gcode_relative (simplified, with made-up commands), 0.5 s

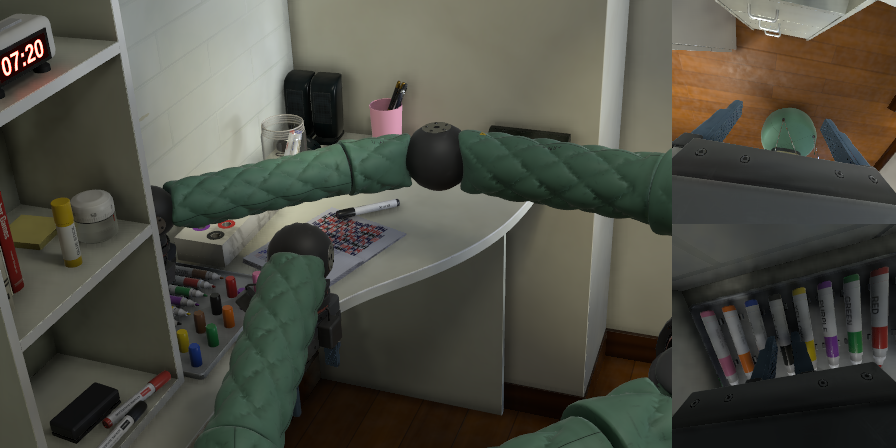R 1039 21 777, 20 1 -98, 7 -100 0, 21. L 613 188 865, 0 0 -100, 0 -100 0, 110. Base. Camera 9 1191 1768, 42 -77 -49, -89 -45 -7

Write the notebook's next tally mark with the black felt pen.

T1 G91 G1 X1.3 Y-0.3 Z-4.7
